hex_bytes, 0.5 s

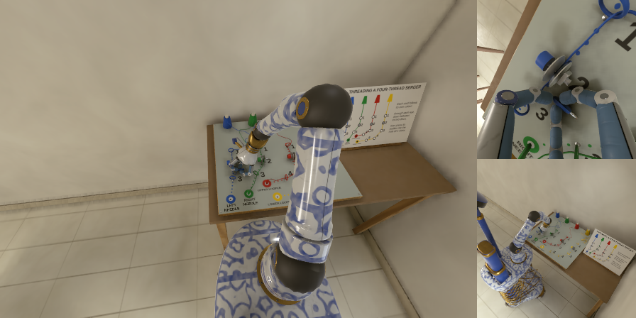R 1 673 467, -37 93 -9, 89 38 25, 13, tips 0 -15 132, 13 7 132, -13 7 132. Base. Head -6 51. Camera 1456, 0 78 62, 100 0 0

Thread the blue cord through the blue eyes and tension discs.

800800800800800800DB58007E17FF8208198097E581A802800800800800800
